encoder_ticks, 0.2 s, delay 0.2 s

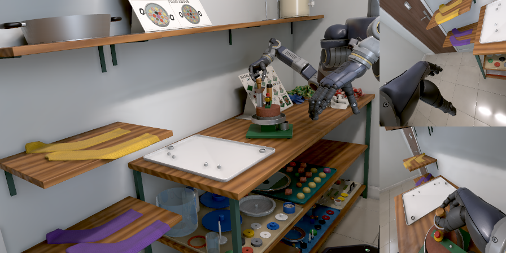R joints 94 62 -41 76 102 -104 -1, 357 -479 282, 3 71 -70, 100 -5 0, 12, tips 16 29 124, 15 66 125, 7 45 63, -10 43 56, -22 42 51. L joints -93 -67 145 127 82 -114 20, 322 350 308, 0 0 -100, -100 0 0, 96, tips 15 12 123, 21 -106 124, 4 -106 125, -13 -107 122, -28 -104 102. Torso joints 580. Base. Camera 708 1270 567, 1 -96 -27, -100 2 -9
3115,2752,1580,2913,3203,865,2032,12,16,29,124,15,66,125,7,45,63,-10,43,56,-22,42,51,991,1289,3697,3493,2982,753,2280,96,15,12,123,21,-106,124,4,-106,125,-13,-107,122,-28,-104,102,580,0,0,2048

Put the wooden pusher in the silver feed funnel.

3125,2735,1560,2918,3194,877,2011,0,16,39,122,17,57,122,7,45,63,-10,43,56,-22,42,51,990,1287,3698,3492,2984,753,2281,96,15,12,123,21,-106,124,4,-106,125,-13,-107,122,-28,-104,102,579,0,0,2048
